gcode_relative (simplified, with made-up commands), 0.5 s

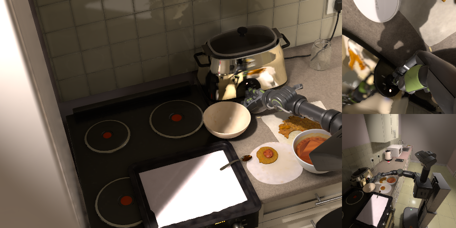R 793 -139 51, 100 4 1, 0 23 -97, 0, tips 16 44 111, 25 56 111, 6 52 113, -12 47 58, -26 44 53. Camera -519 627 1375, 69 -24 -68, -40 -92 -7

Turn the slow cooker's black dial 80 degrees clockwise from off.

G91 G1 X0.0 Y0.0 Z1.1 A18.9 B-2.5 C-1.9 S0.0
M100 (thumb) 1.0 5.5 -2.7
M100 (index) -0.5 -2.9 -1.3
M100 (middle) 0.2 -2.4 -1.0
